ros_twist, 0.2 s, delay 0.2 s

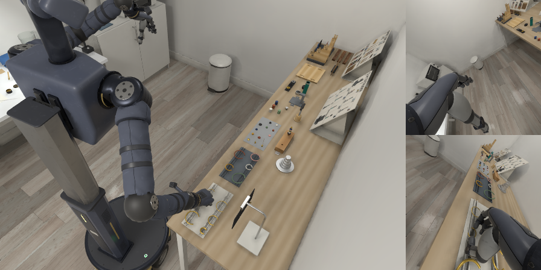R 117 -462 813, 3 -1 -100, 94 -35 3, 10, tips 17 29 107, 18 64 108, 6 44 67, -9 41 60, -21 40 54. L 546 42 1322, 0 0 -100, -100 0 0, 96, tips 15 12 123, 21 -106 124, 4 -106 125, -13 -107 122, -28 -104 102. Base. Camera -421 -689 1945, 61 27 -74, 43 -90 3

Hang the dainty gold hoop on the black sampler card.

right_twist: {linear: {x: 0.000, y: -0.001, z: 0.044}, angular: {x: 0.00, y: 0.00, z: 0.00}}
right_gripper: {position: 0.006}
right_thumb: {thumb_x: 0.000, thumb_y: 0.000, thumb_z: 0.000}
right_index: {index_x: 0.000, index_y: 0.000, index_z: 0.000}
right_middle: {middle_x: 0.000, middle_y: 0.000, middle_z: 0.000}
right_ring: {ring_x: 0.000, ring_y: 0.000, ring_z: 0.000}
right_little: {little_x: 0.000, little_y: 0.000, little_z: 0.000}
left_twist: {linear: {x: 0.000, y: 0.000, z: 0.000}, angular: {x: 0.00, y: 0.00, z: 0.00}}
left_gripper: {position: 0.096}
left_thumb: {thumb_x: 0.000, thumb_y: 0.000, thumb_z: 0.000}
left_index: {index_x: 0.000, index_y: 0.000, index_z: 0.000}
left_middle: {middle_x: 0.000, middle_y: 0.000, middle_z: 0.000}
left_ring: {ring_x: 0.000, ring_y: 0.000, ring_z: 0.000}
left_little: {little_x: 0.000, little_y: 0.000, little_z: 0.000}
cmd_vel: {linear: {x: 0.000, y: 0.000}, angular: {z: 0.00}}
